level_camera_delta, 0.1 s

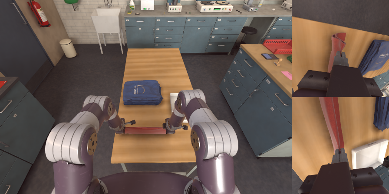R 151 849 472, -4 92 39, -2 -39 92, 6. L -160 850 473, 2 92 40, -2 -40 92, 4. Base. Head 0 48. Camera 1763, 0 74 67, 100 0 0

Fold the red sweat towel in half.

R500513484506500500501 L500513484506500499496 B500500500
